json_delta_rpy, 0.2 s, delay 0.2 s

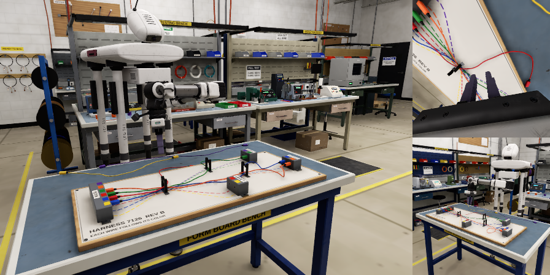R 650 -261 135, 15 -5 -99, -82 56 -15, 21. Base. Camera 1488 -805 437, -71 66 -25, 68 73 -1

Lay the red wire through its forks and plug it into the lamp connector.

{"arm": {"position": {"x": -14.0, "y": 45.1, "z": -0.7}, "rotation": {"roll": 3.1, "pitch": -2.9, "yaw": -3.3}}}
